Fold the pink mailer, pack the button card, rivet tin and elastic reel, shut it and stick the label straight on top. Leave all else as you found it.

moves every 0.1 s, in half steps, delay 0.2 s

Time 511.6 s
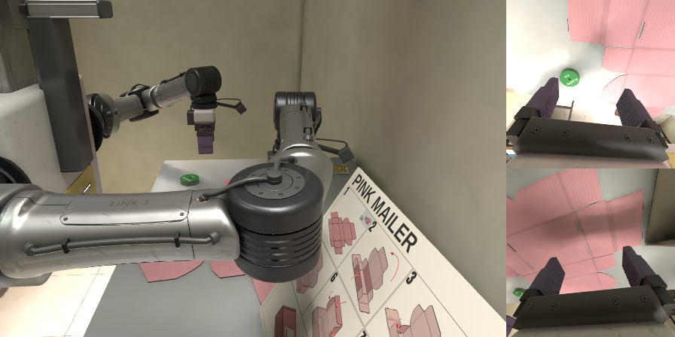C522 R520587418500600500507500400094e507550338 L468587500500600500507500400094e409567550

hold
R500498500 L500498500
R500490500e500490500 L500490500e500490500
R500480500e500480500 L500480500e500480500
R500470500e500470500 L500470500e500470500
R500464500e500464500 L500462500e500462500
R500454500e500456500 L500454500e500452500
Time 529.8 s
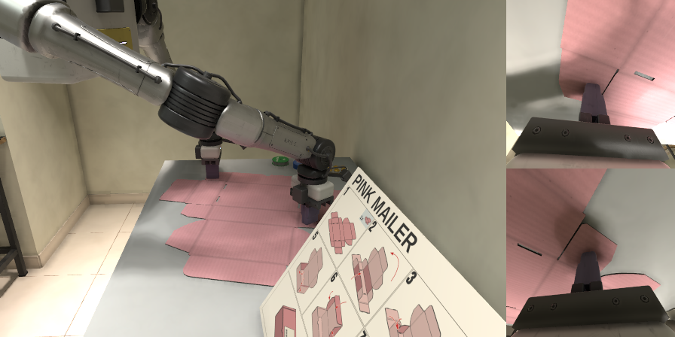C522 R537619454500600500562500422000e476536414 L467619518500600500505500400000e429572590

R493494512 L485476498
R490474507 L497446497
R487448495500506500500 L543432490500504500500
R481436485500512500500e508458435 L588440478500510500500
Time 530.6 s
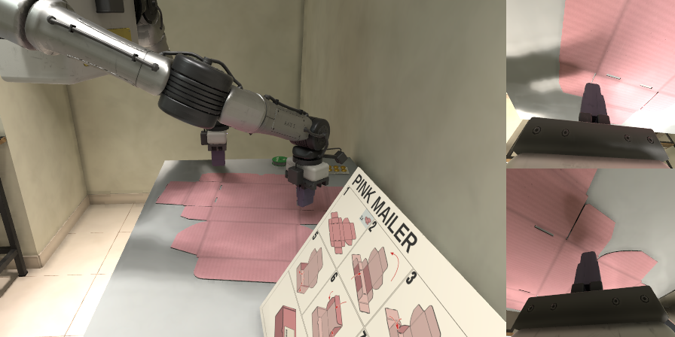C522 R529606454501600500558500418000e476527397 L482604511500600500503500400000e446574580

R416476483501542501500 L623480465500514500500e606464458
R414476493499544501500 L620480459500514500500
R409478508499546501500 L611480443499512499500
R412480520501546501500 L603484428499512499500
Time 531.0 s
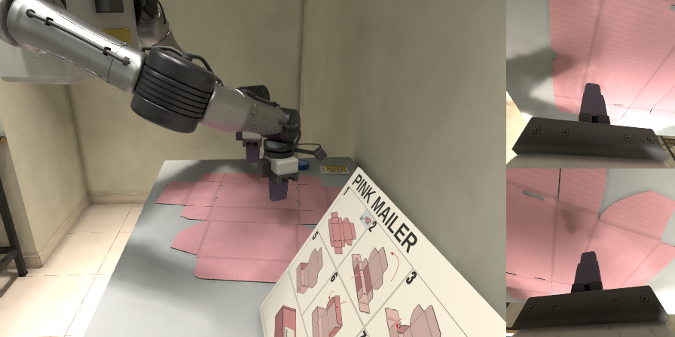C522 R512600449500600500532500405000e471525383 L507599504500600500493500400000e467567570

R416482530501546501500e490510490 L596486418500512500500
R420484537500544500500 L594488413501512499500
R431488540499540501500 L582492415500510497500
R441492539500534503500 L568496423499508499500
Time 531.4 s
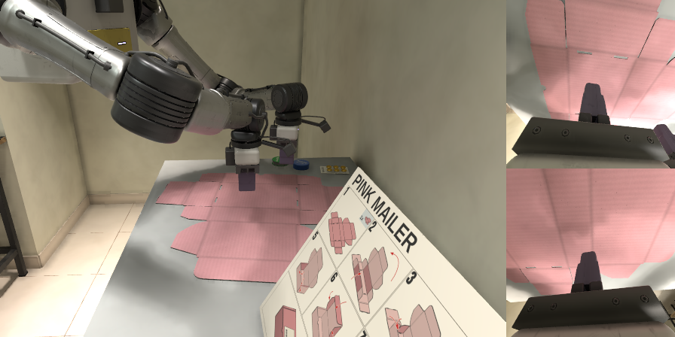C522 R493596454500600500498500400000e468527380 L529595488499600500484500401000e483561550

R465496524501520501500 L538500453499506499500
R488500508 L513500482
hold
hold
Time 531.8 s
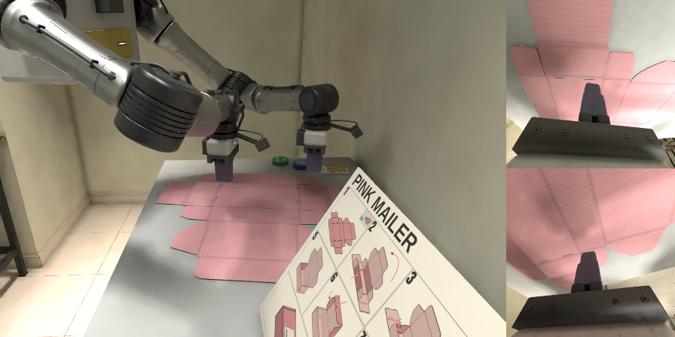C522 R483594460500600500479500402000e468531382 L541594475500600500479500402000e489556537

hold
hold
L500502500
R501500499 L499504499
hold
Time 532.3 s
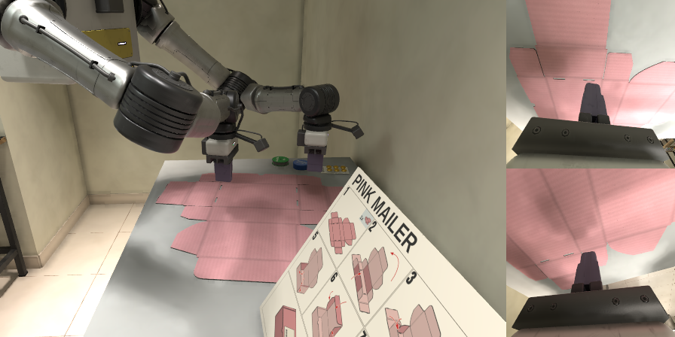C522 R483594460500600500479500402000e468531382 L541594475500600500479500402000e488556537

hold
hold
R500510506500508500500 L504506504500520500500
R500520508500518500500 L507516507500540500500
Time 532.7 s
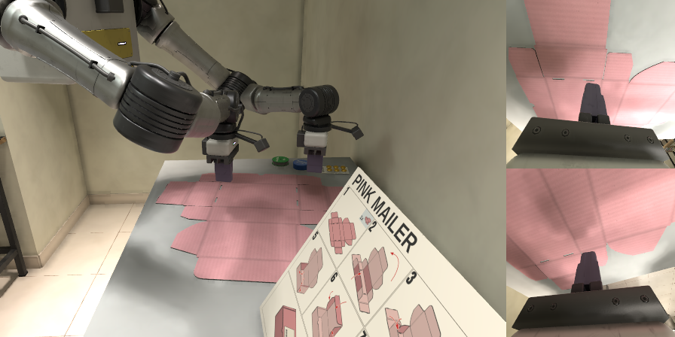C522 R483594460500600500479500402000e468531382 L541595475500600500479500402000e488556537

R501530513500524500500 L509522513500554500500
R501536513500528500500 L509526513500560500500
R501542513500528500500 L509528513500562500500
R501542513500530500500e492528518 L508530512500562500500
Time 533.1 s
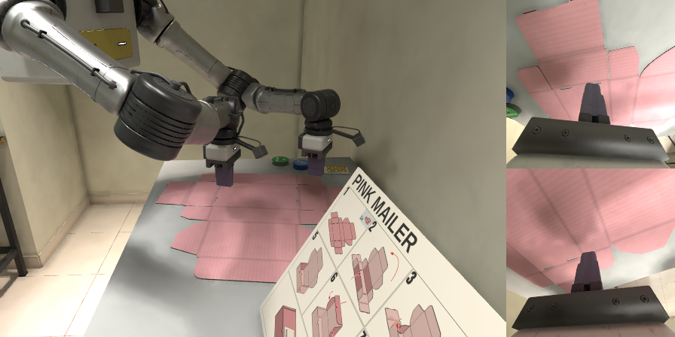C522 R483600463500600500463500407000e466536385 L543599477500600500445500416000e490554539

R501544513500526500500 L510530510500562500500
R501544510500520500500 L511528512500562500500
R501540504500512500500 L508534512500558500500
R500536500 L507542510500552500500
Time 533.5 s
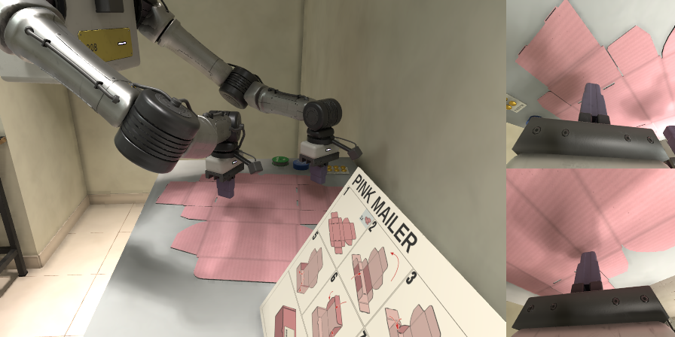C522 R484610465499600500447500415000e464542388 L545605480500600500414500449000e491552541

R500528500 L504550504500532500500
R500524500 L503550500
R500520500 L500542500
R499520499 L500528500
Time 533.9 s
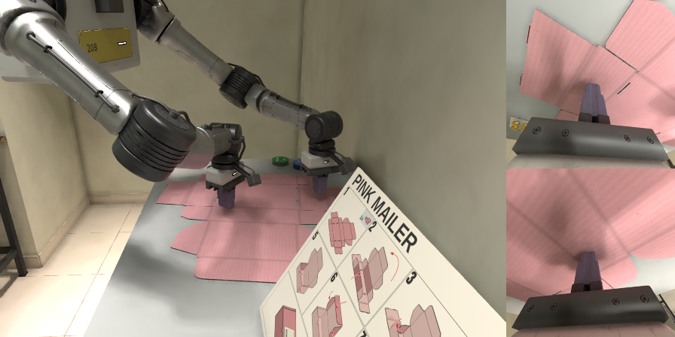C522 R484616465499600500445500417000e463546390 L546615481499600500404499472000e490553539

R500516500 L500518500
R500510500 L500514500
L500514500
L499514501
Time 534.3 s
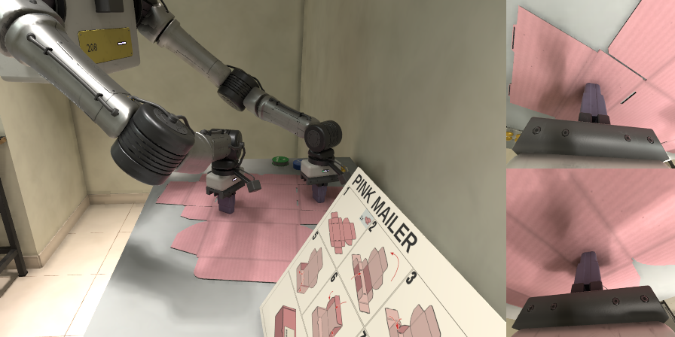C522 R484619465500600500445500417000e462547390 L546619481500600500404500472000e490554537

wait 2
R491508503500498500500 L491512505
R484508504500496500500 L481510512501496499500
R472508499500492500500e499498496 L465510521500492500500e487512539
R463508493500486500500 L451510532500486500500
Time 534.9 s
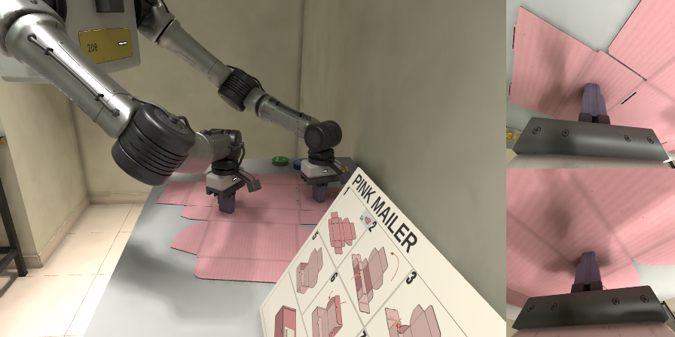C522 R483619465500600500446500416000e462548391 L545619482501600500405501470000e489555539

R467508476499476501500 L445508541501476501500
R476508460499468501500 L440508545500466503500
R490508449500464500500 L442508543499462501500
R505508446500462500500 L448508541500462500500
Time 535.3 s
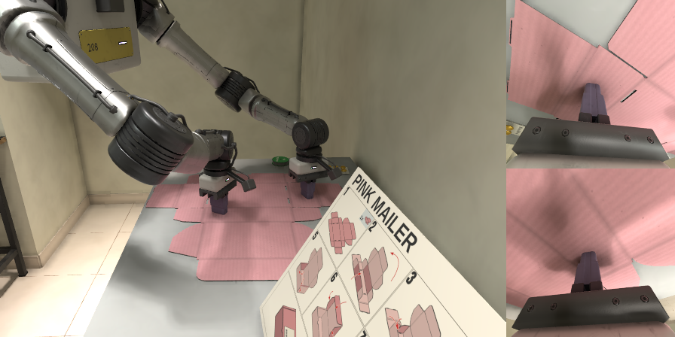C522 R478619461500600500460500408000e461545386 L536619489500600500410500456000e484559551

R514508448499462501500 L452508537501462501500
R522508450499462501500 L451506535501460501500
R526508454500462500500e508470479 L449506531501460501500
R533508456500462500500 L448506529500462500500
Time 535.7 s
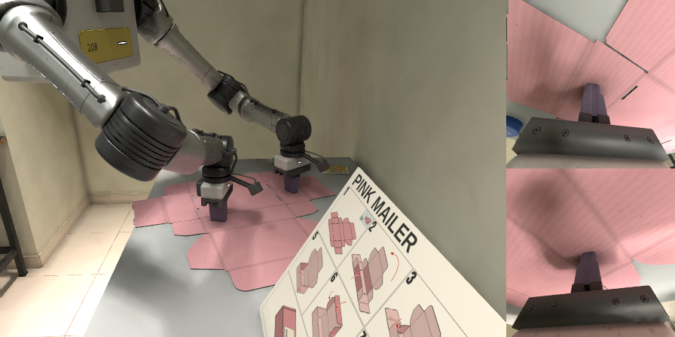C522 R481619452500600501487501401000e461539379 L526619496500600500426500433000e477563561

R537508460499462501500 L447506525500462500500
R538508465497462500500 L446506521501462501500
R541508470499462499500 L443506518501460501500
R543508473500464500500 L444506514501462501500
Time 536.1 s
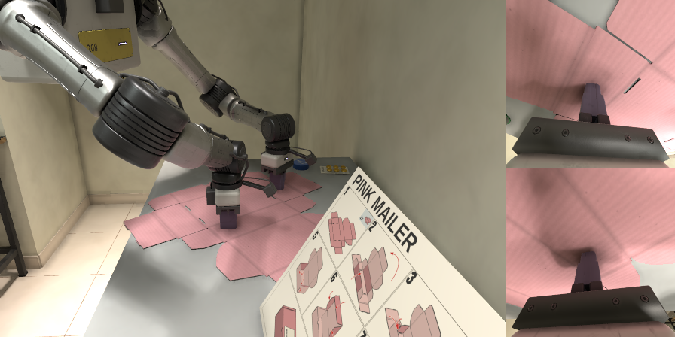C522 R488619444500600500515500401000e463533376 L516619501500600500447500415000e469567568

R539508480500468500500 L452506510500468500500
R532508487500472500500 L457506507500472500500
R526508492500480500500 L466506505501478501500
R519508494499486499500 L476506503501486501500
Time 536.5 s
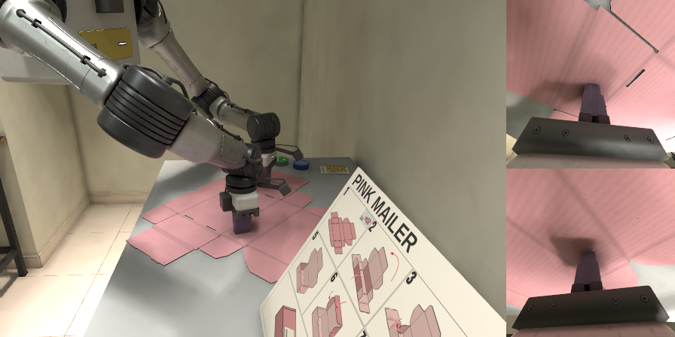C522 R496619440500600501538501407000e465530377 L506619503501600500469500405000e462571572

hold
L490506501
R500508497500500500500
hold
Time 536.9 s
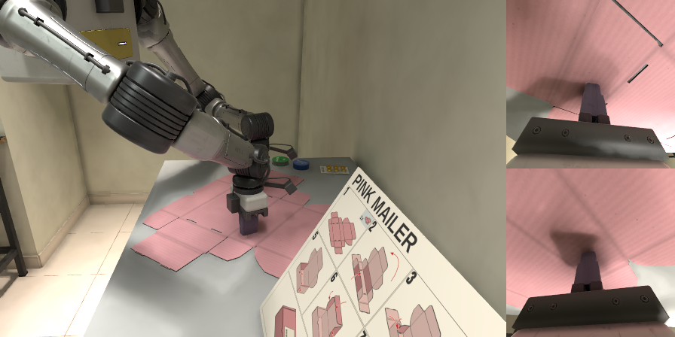C522 R498619440500600500543500410000e466530378 L504619503500600500475500403000e460571572

hold
R504508496500494500500e505496506 L486506500500494500500
R511508495500488500500 L476506498500488500500
R519510494499482499500 L463506496499480501500
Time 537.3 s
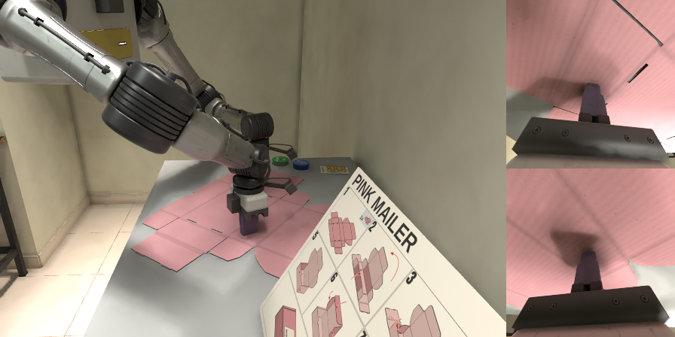C522 R499619439500600501545501411000e466529378 L503619503501600500477500403000e459572572

R527510494499476499500 L454506491500474503500
R537510496500468500500 L448506488501468501500e468516495
R542510499500466500500 L450506484500466500500
R540510501500470500500 L457506486500470500500
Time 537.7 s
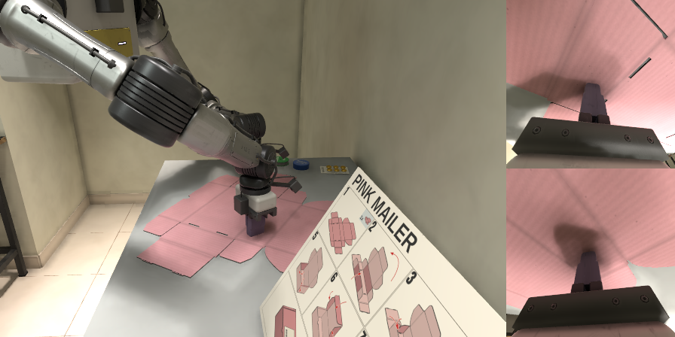C522 R505619438500600500560500420000e468527381 L496619501500600500494500400000e454574571

R532510505500476500500 L469506490500476500500
R524510505500484500500 L479506492500484500500
R515506505500490500500 L486502497501490501500
R506484503 L492490500
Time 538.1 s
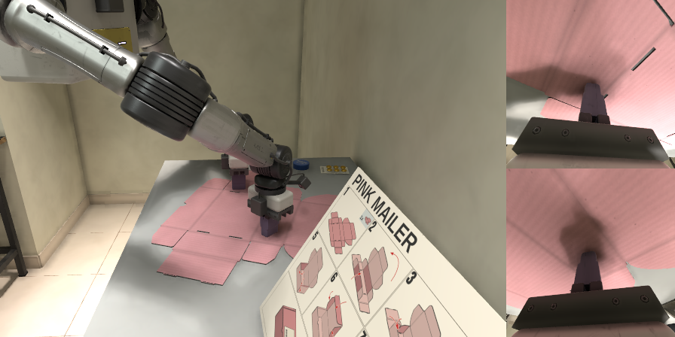C522 R512619439500600500573500432000e471527385 L490619499501600500512500401000e448577570

R499456501500502500500 L496474501
R483434502500520500500e501456472 L500454503499502499500
R466430502500538500500 L497446508499504499500
R450444503500552500500 L485446522500510500500
